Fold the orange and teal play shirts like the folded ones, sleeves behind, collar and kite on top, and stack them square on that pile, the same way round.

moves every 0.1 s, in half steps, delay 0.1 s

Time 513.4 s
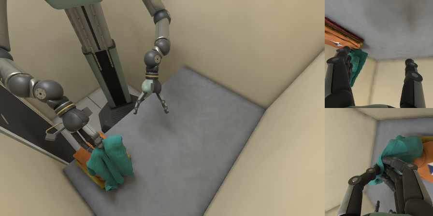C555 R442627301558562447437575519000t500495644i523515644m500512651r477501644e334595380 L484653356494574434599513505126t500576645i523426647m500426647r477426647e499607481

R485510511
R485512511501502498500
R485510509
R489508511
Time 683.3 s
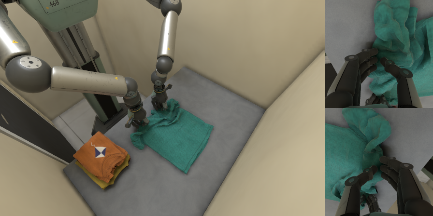C555 R468685355505600499407506535005t500488645i523511646m500511647r477511647e409570331 L494690385501600495567496425006t500512645i523489647m500489647r477489646e509579450

R499504501500498500500 L494500511
R499502501 L495498507500502500500
hold
R497500500 L497498500
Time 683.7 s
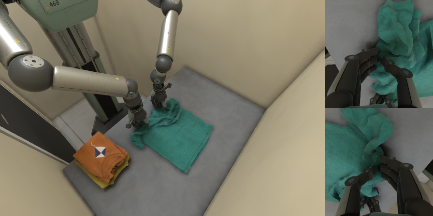C555 R469687355505600499406505534005t500488645i523511646m500511647r477511647e410570331 L493690387501600495565496424006t500512645i523489647m500489647r477489646e510579452

hold
hold
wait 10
R499500501 L499500501
L499502501
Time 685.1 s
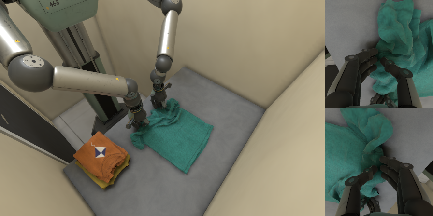C555 R469687355505600499406505534005t500488645i523511646m500511647r477511647e410570331 L493690387501600495565496424006t500512645i523489647m500489647r477489646e510579452

R497500503
R496500501 L499500501
R497502500 L499502501
hold
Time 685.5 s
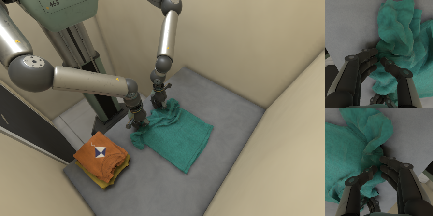C555 R468687355505600499406505534005t500488645i523511646m500511647r477511647e410570331 L493690387501600495565496424006t500512645i523489647m500489647r477489646e509579452

R499500501 L497502500
R499500501
Lt500501500
R499500501 L499502501
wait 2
